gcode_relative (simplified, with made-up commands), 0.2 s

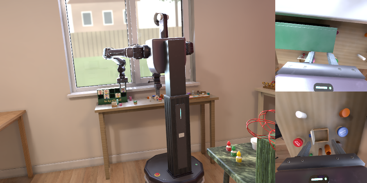R 467 -86 56, 0 0 -100, 99 -17 0, 71. L 542 270 147, 6 -2 -100, -17 -99 1, 40. Base. Camera -1496 730 481, 94 -28 -17, -30 -95 -7

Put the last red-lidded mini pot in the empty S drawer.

T1 G91 G1 X0.1 Y-0.3 Z6.1
